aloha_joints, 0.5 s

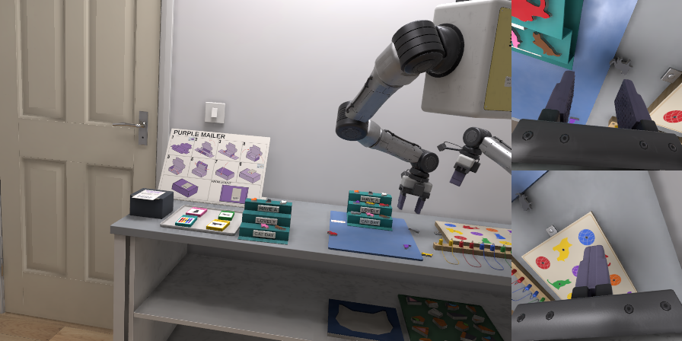R joints -18 15 14 129 28 -100 -30, 307 -327 936, 23 15 -96, 53 -85 -1, 0. L joints 57 -7 -113 83 55 -79 -109, 318 -118 848, 9 14 -99, -53 -83 -16, 51. Torso joints 577. Base. Camera -807 1117 1250, 86 -47 -19, -46 -88 7
[0.994, -0.127, -1.976, 1.441, 0.953, -1.384, -1.909, 0.55, -0.317, 0.256, 0.239, 2.255, 0.496, -1.739, -0.528, 0.00, 0.577, 0.000, 0.000, 0.000]

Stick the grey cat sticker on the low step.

[0.920, -0.255, -2.033, 1.231, 0.924, -1.307, -2.057, 0.54, -0.318, 0.256, 0.240, 2.255, 0.497, -1.738, -0.528, 0.01, 0.577, 0.000, 0.000, 0.000]
